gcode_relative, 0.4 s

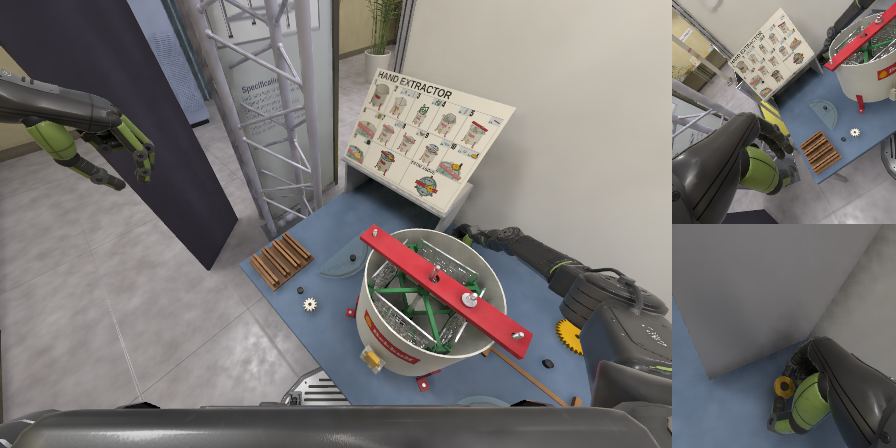R 576 -437 704, 4 32 -95, 99 -14 -1, 17, tips 16 19 107, 18 58 108, 6 44 74, -10 40 66, -22 39 60. L 358 298 1194, 0 0 -100, -64 77 1, 15, tips 15 -32 124, 23 -62 125, 6 -62 125, -10 -40 66, -22 -39 60. Base. Camera 99 0 1398, 64 0 -77, 0 -100 0

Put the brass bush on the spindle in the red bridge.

T1 G91 G1 X0.5 Y-0.4 Z18.4 A0.0 B0.0 C0.0 S0.3
T1 M100 (thumb) 0.1 6.2 -0.4
T1 M100 (index) 0.8 -5.6 -2.0
T1 M100 (middle) 0.1 0.1 -4.4
T1 M100 (ring) 0.1 -0.4 -4.8
T1 M100 (little) 0.8 0.6 -4.0
T2 G91 G1 X0.3 Y0.0 Z-0.1 A0.0 B0.0 C0.0 S14.9
